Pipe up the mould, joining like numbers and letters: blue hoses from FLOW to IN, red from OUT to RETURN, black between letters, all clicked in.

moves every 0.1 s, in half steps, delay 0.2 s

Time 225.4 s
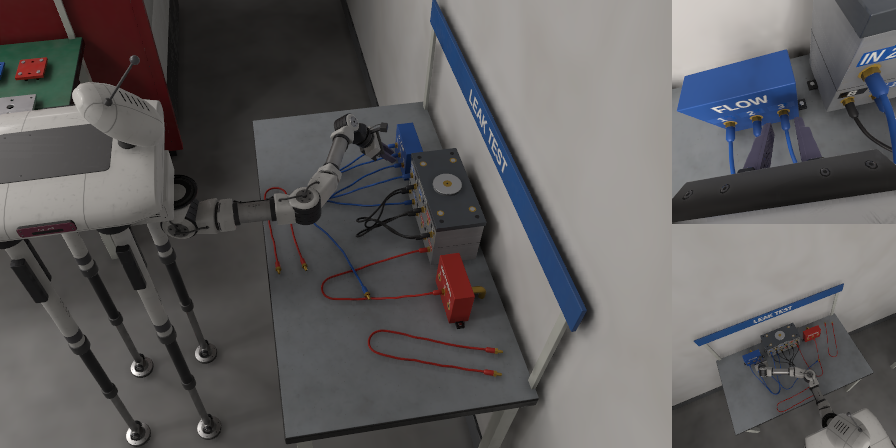C550 R537874646569572509513500401029e469836552

R469484372501542503500
R472498364500546504500
R471500364500546504500
R471498364500544504500e483468425
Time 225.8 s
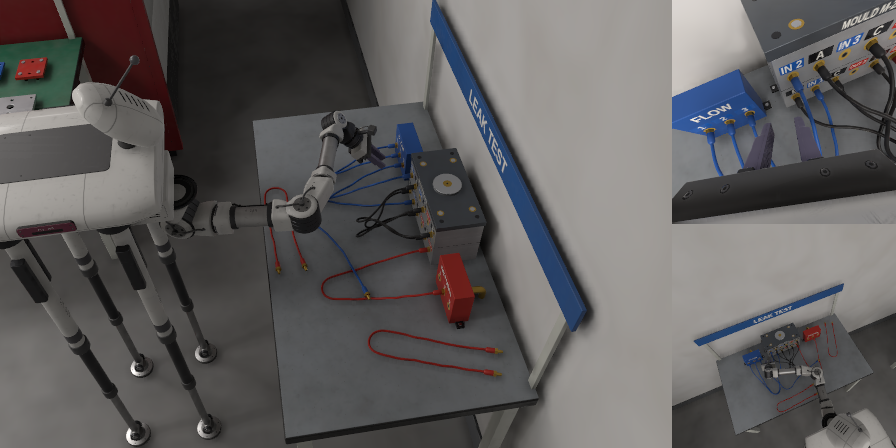C550 R529867621568573491487501401029e468832536

R471496364501544503500e473432423
R469496363499546502500e465414430
R468498364500546504500e460424432
R468500364500546504500e459444433
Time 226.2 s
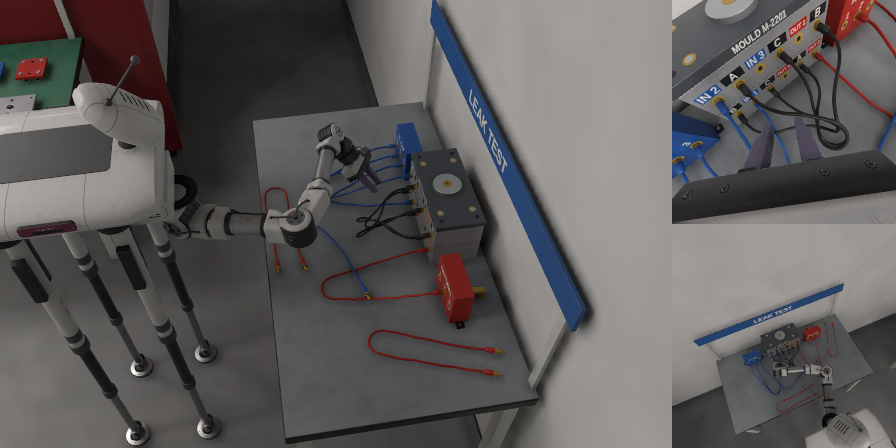C550 R522866592561574471456501410029e463821520

R467498362501546503500e460470432
R466498364501546503500
R467500366503546504500
R469506372501544503500e452476439
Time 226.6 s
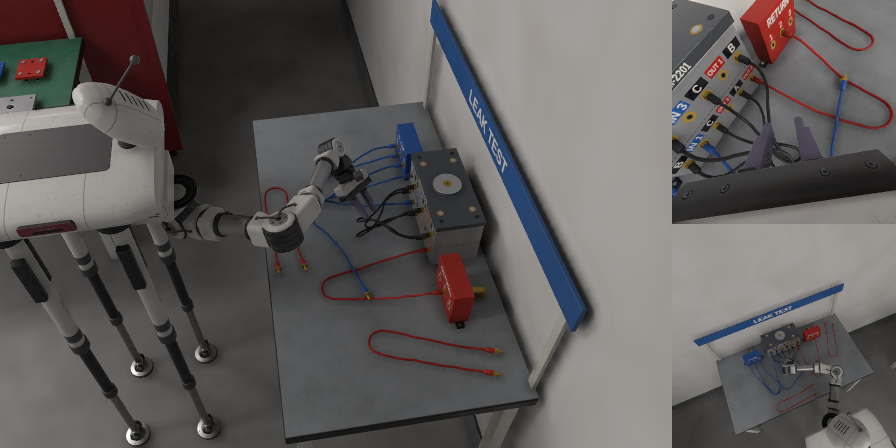C550 R516866563547575453429500430029e454813505

R472518380501540503500e452472448
R479544405502530501500
R490574438502520501500
R500588464500512500500
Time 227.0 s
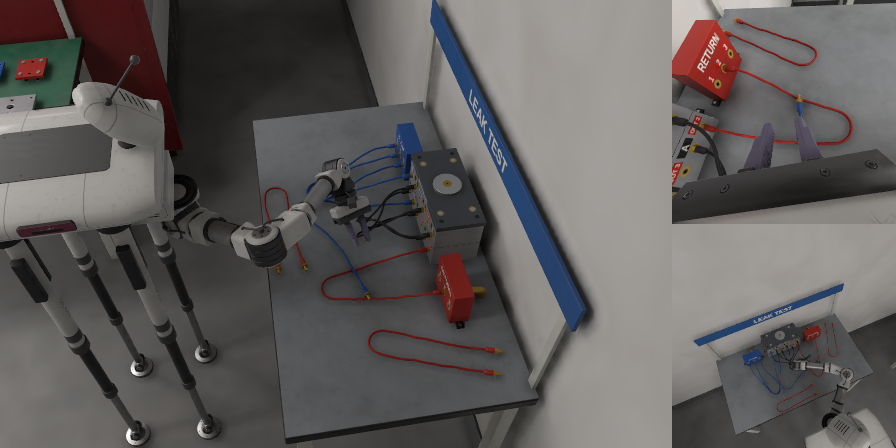C550 R509870534528577442410500456029e445811493

R504584482
R503568490
R501550494
R502528496500502500500
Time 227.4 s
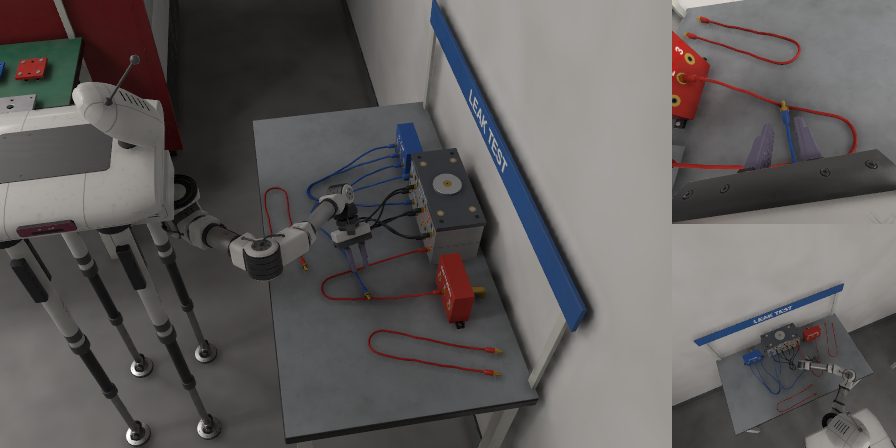C550 R509886529525577441408500461029e446820490

hold
hold
hold
R507516481
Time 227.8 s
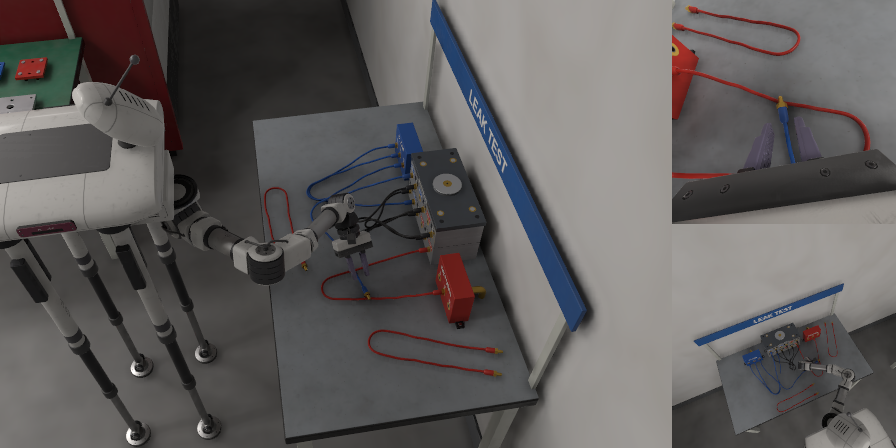C550 R509891528525576440407500462029e447822491

R515532465499500502497
R517540461
R515540469
R509536482
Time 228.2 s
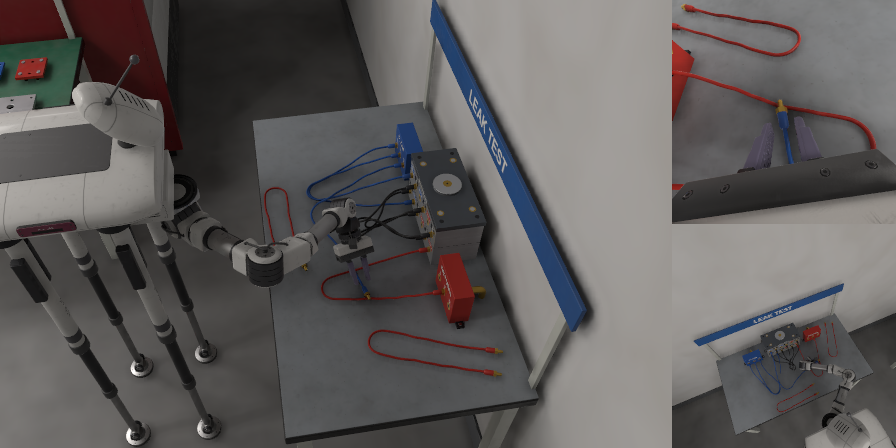C550 R511896524524577440407499462029e446824489

R504526491
R501514498
hold
hold
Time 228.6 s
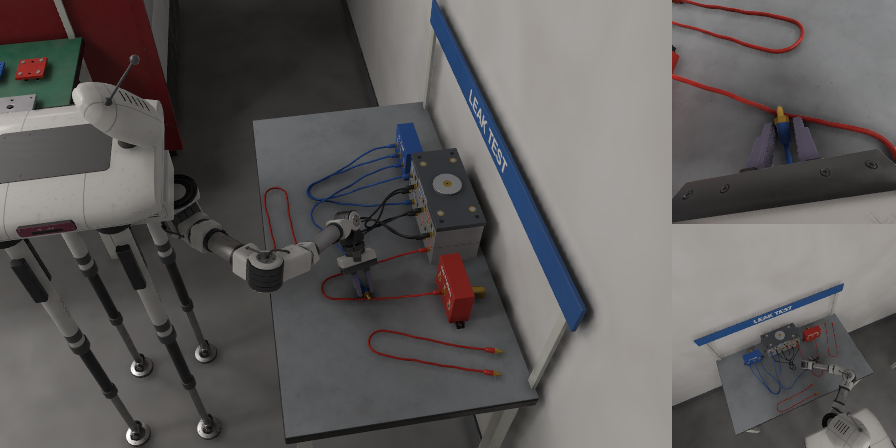C550 R513902520524576440407499462026e446827488

R500506500502502501474
hold
hold
hold
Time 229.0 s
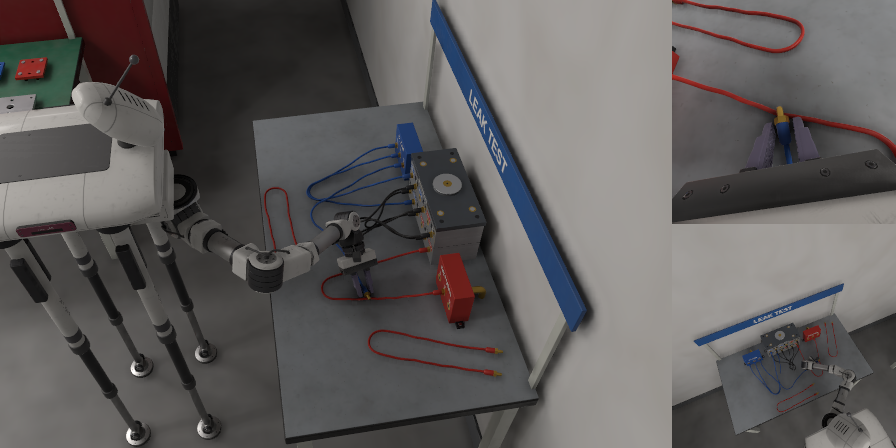C550 R513902520524577440407500463026e446827488

hold
hold
R499492502
R497466507
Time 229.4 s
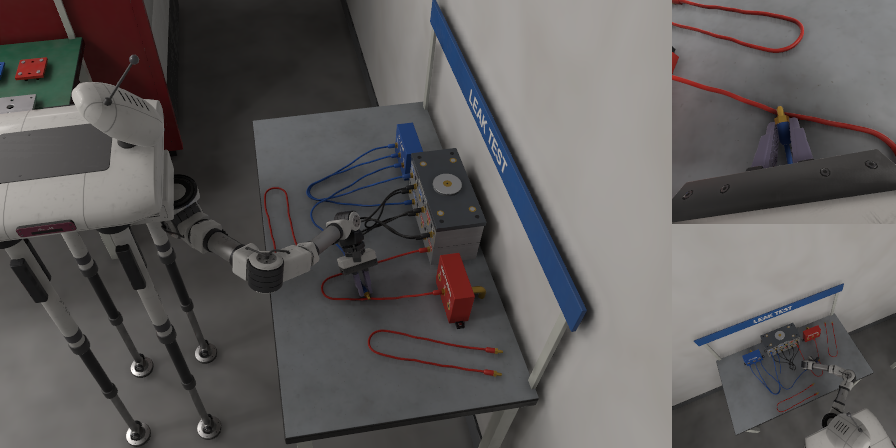C550 R513902520524577440407500463016e446827488

R497432516500496500500
R496408527500492500500
R502408546500482500500
R512420568500466500500
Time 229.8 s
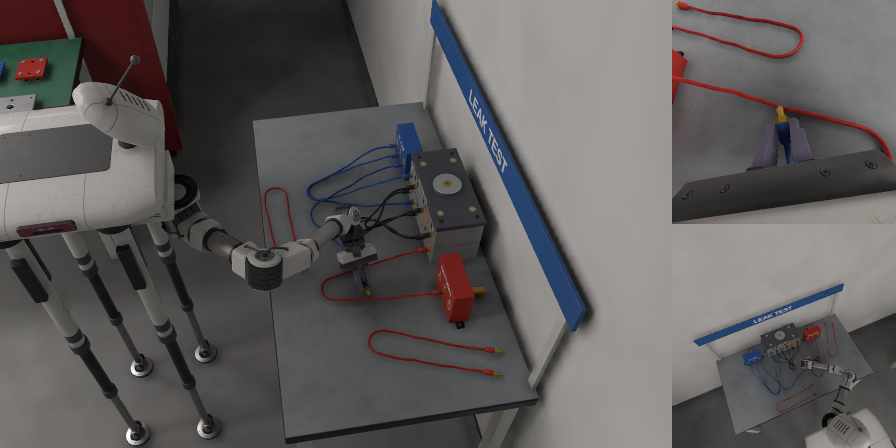C550 R512892523525577441408500461016e445820488

R518436582500456500500
R521452590500450500500
R523462591500448500500
R523464591500448500500
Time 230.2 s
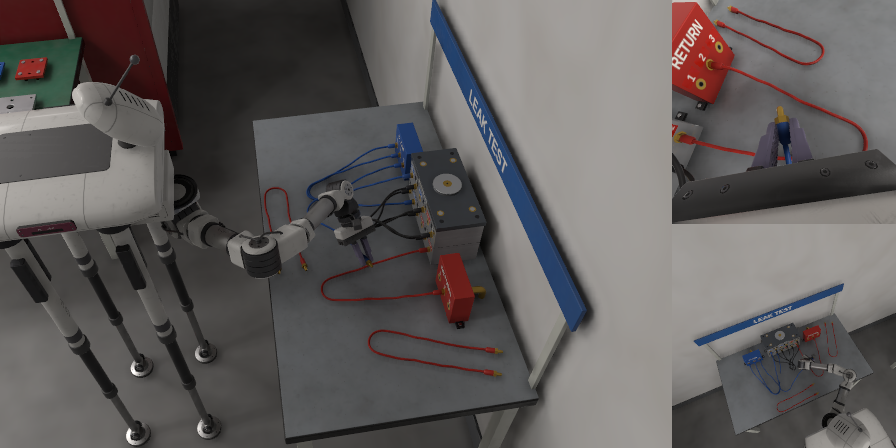C550 R516875540542577451424500435016e445812492

R521462590500448500500
R521462590500448500500
R521464590500448500500
R520464592500448500500
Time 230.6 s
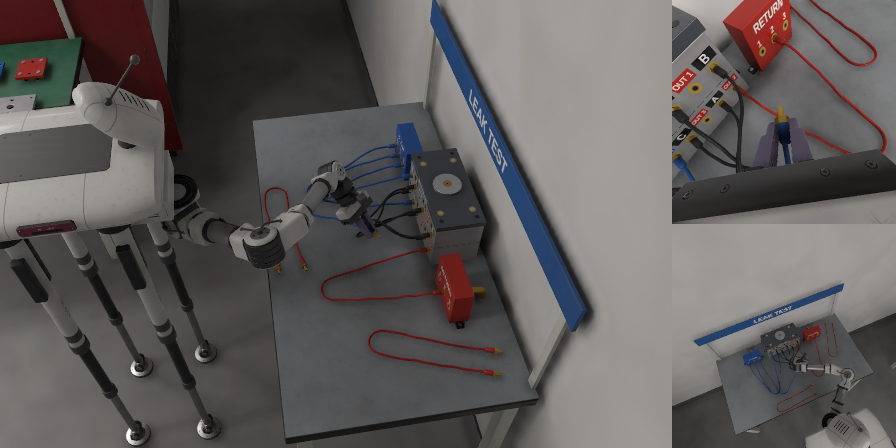C550 R520868558555577468451499413016e447809496

R520464592501448498500
R522468593503448499500
R531486582502452501500
R546512565500464500500
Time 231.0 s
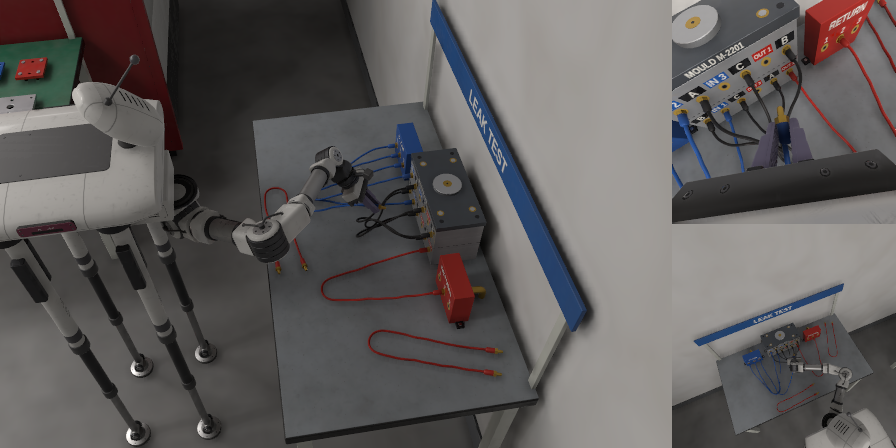C550 R524860578564577492488500401016e450809500

R555534542500476500500
R553544524500488500500
R548548510500496500500
R547548505500498500500
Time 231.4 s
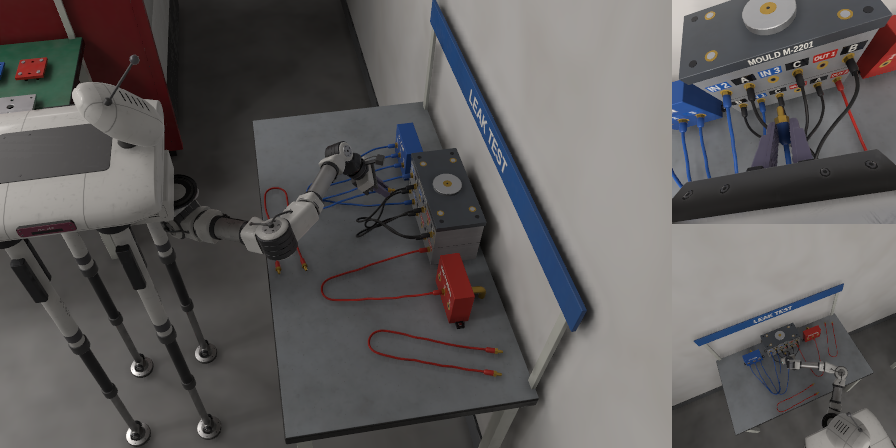C550 R534864590563577508512500401016e456816506

R542544505
R536536504501498498500
R525524503
R511510501
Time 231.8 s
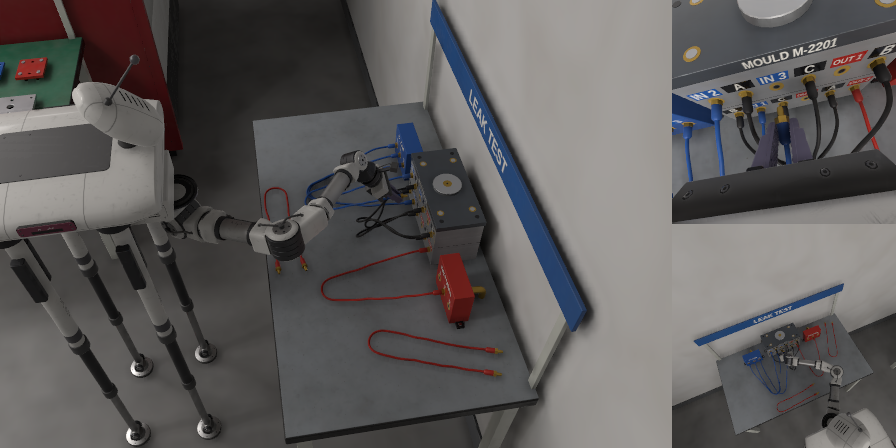C550 R543873592563577509514500401016e459822510

hold
hold
R510500503
R520500505
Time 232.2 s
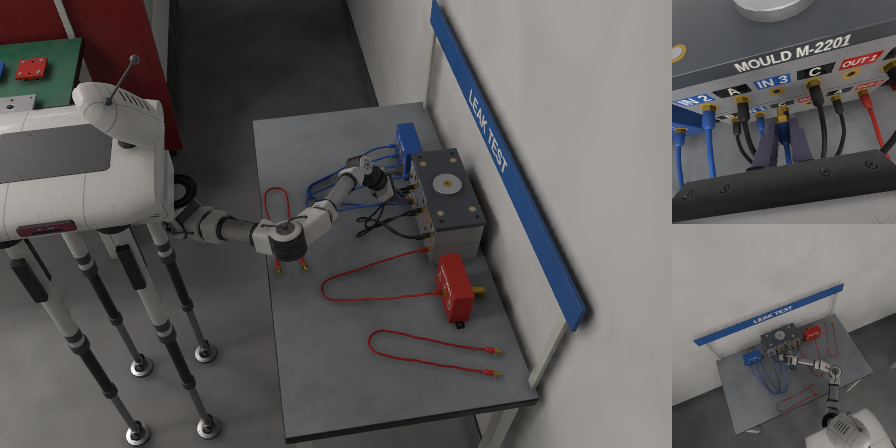C550 R546875592564577509515500401016e460823511

R522500504
R519498502
R516498503
R514500503
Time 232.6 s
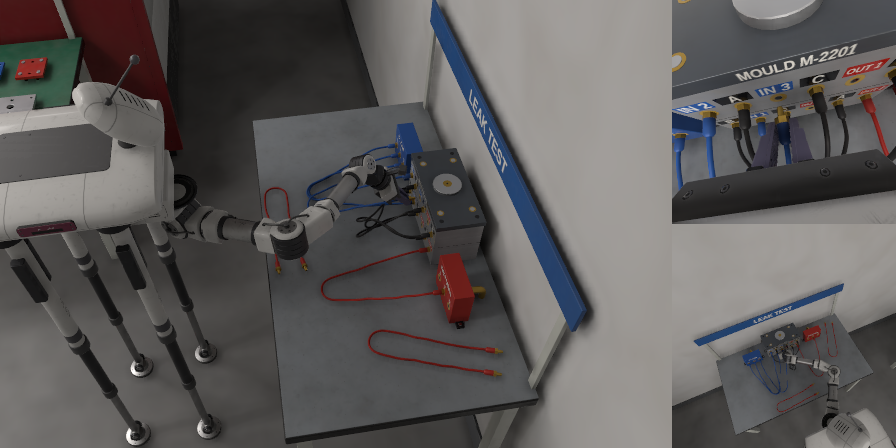C550 R550875593563577509515500401016e461824513

R515500501
R513500500
R508498502
R504498502500500500500
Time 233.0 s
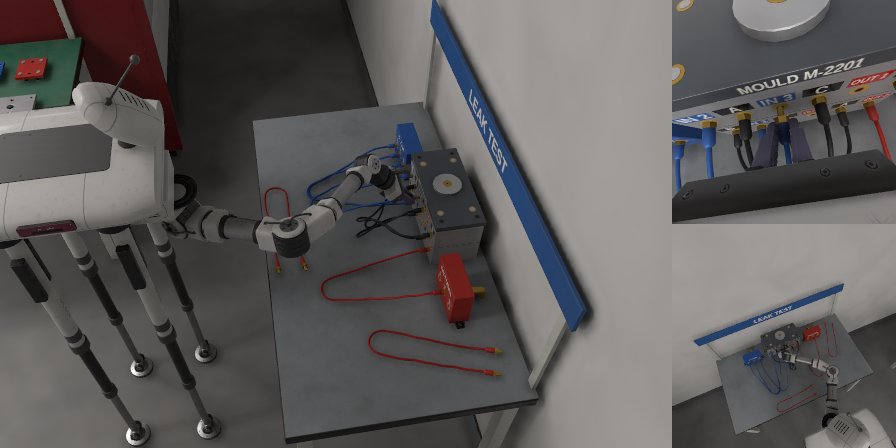C550 R553875594563577509515500401015e462825515

hold
hold
R514498503
R527498504
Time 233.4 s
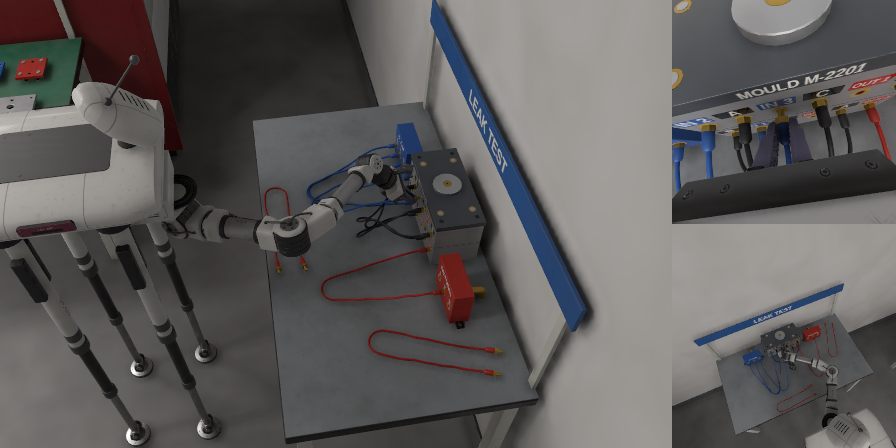C550 R553875594563577509514500401015e462825516

R531498504
R533498505
R535498506
R527498504
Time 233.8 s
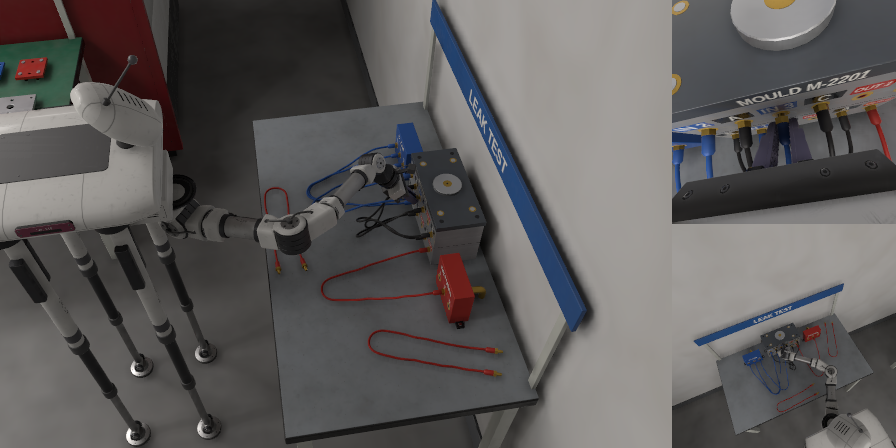C550 R555876594561579509514500401015e463826518

R511498501
R500498500
R496496500
R494496499
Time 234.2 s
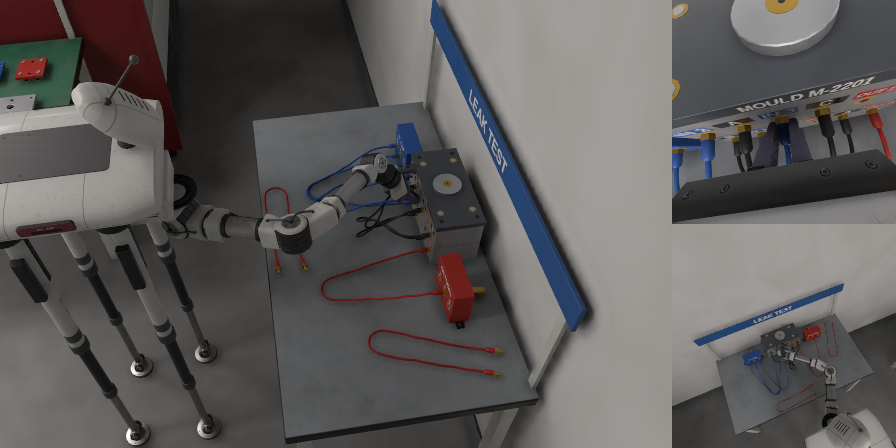C550 R556876594562578509515500401015e463825518

R492496498
hold
hold
R502496501
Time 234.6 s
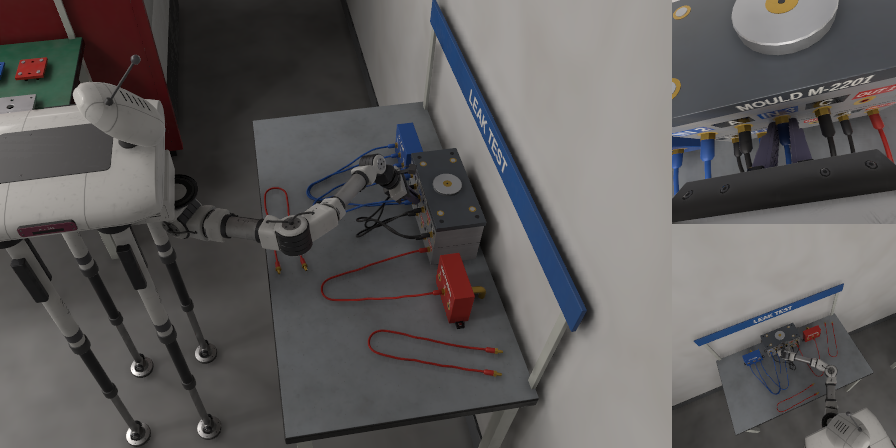C550 R556876594563577509515500401015e463826517

R511496501
R519496502
R523496502
hold
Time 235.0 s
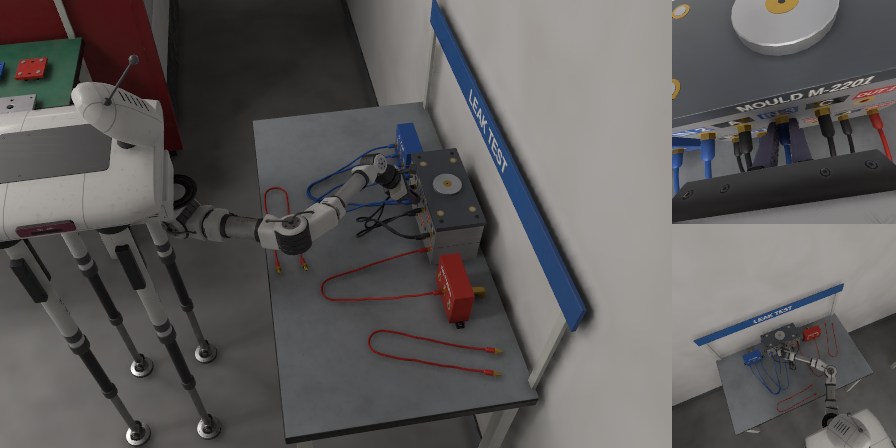C550 R556876594562578509515500401015e463826518

hold
R515496501
R506496501
R503496499
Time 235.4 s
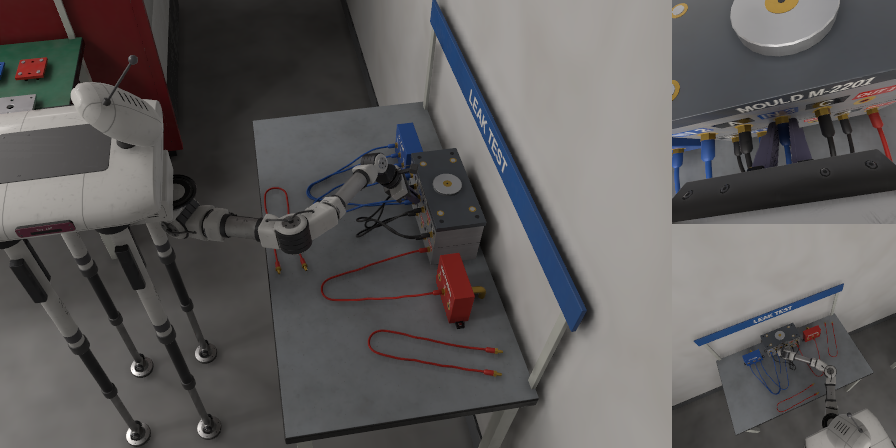C550 R556876594562578509514500401015e463826518

R500496500
R500496500
hold
hold
R500500500500500500500
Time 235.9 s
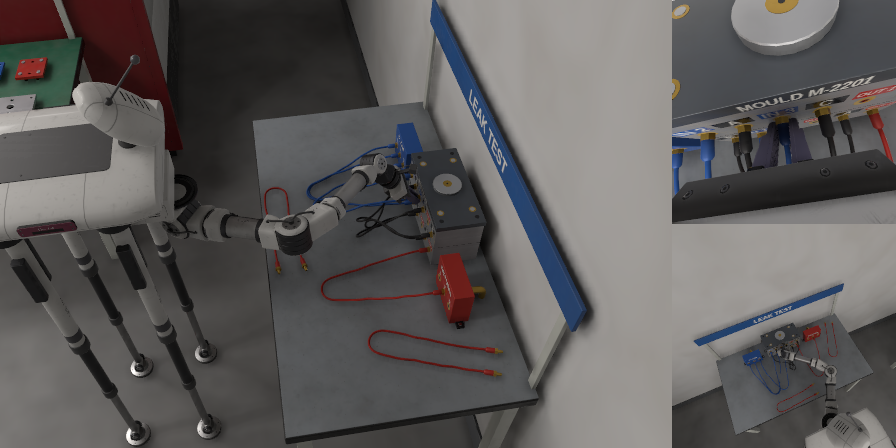C550 R556876594563577509515500401015e463826517

hold
hold
hold
R498500499500500500514
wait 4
R500500500
R496492500
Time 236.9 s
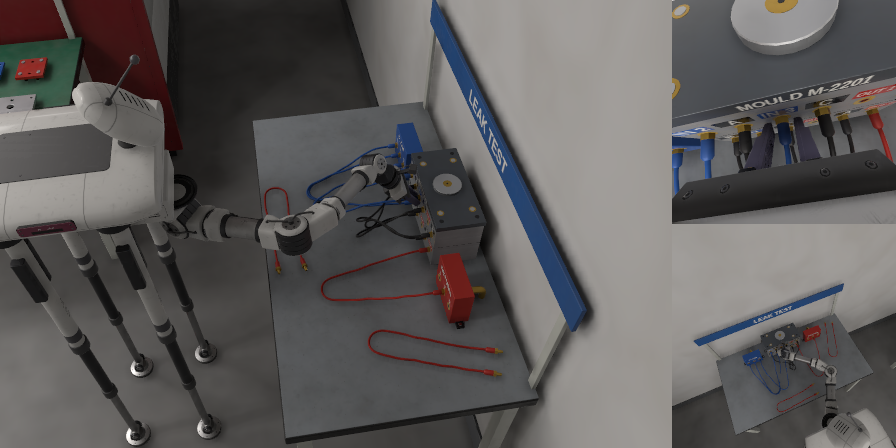C550 R556876594563577509515500401029e463826517

R481472498501500498500
R461452494
R436440489
R412442489
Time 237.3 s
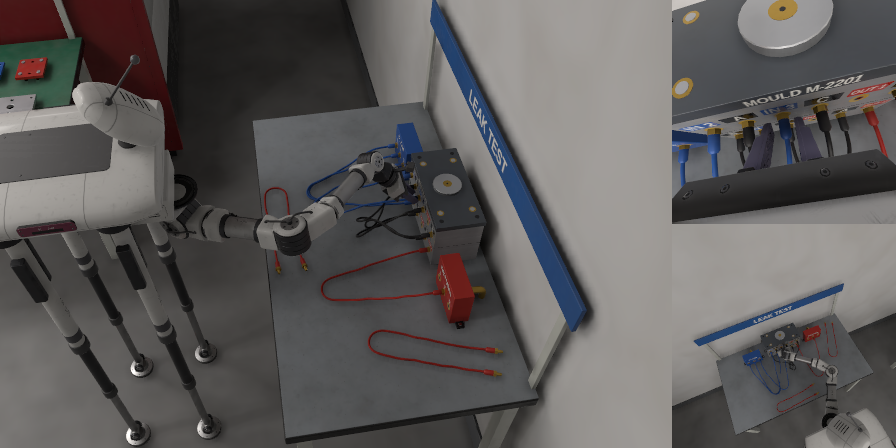C550 R551870594563577509515500401029e461822514

R394464484
R384486484
R377502483
R379510484
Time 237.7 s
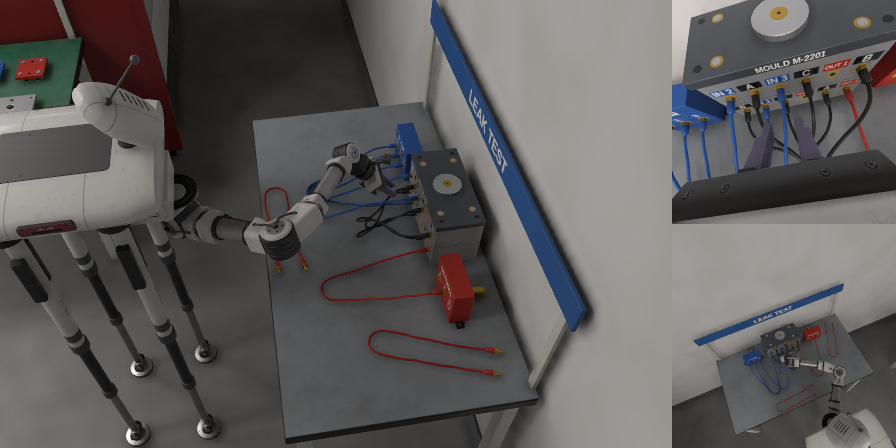C550 R530862590564577510515500401029e453814503

R386514483
R403512484
R427508489
R453506495e486488489
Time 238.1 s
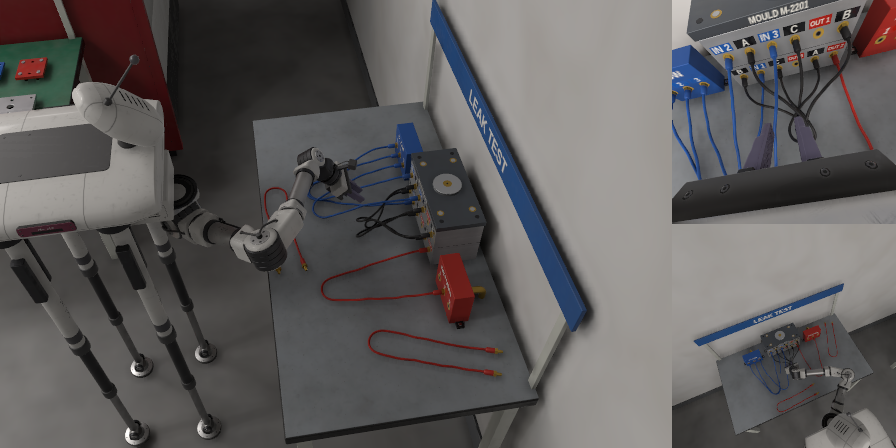C550 R505864586564577510515500401029e446812493

R479504497
hold
hold
hold
